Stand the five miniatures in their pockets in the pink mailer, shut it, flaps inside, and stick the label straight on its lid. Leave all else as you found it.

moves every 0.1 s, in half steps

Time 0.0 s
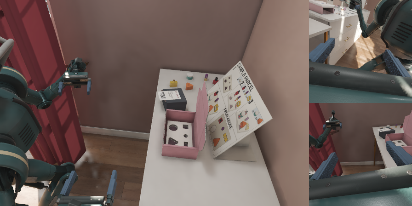C541 R462638328507507600599485494110e415697277 L417651432515507401401495484110e353695473

hold
R498498501
R499492506503498498500
R499480516508492491500e509496498
R498464524515488486500e515492496
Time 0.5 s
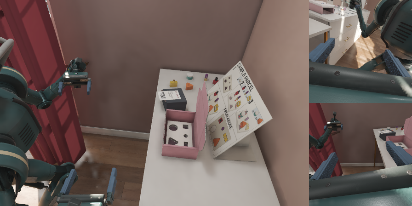C541 R462636330505504600598483496110e416696277 L417651432515507401401495484110e353695473

R494450532521486484500e521488494
R492438539525482484500e528486494
R490428543531480482500e534482495
R491418544537482482500e536478495
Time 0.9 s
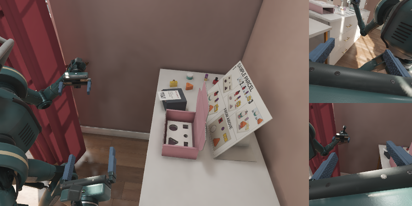C541 R460624338491487599596471504110e422693276 L417651432515507401401495484110e353695473

R492414543540482487500e538476494
R500412543542484493500e540472493
R510414543543490498500e540468490
R521418544542496506500e540464490
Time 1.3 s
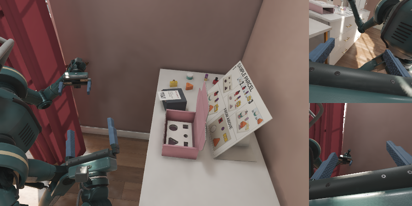C541 R460606347479460589593464505110e431687274 L417651432515507401401495484110e353695473

R538430547536504515500e537462490
R556448551530510523500e534458489
R572470556519518528500e531456484
R587496560508526534500e528454484
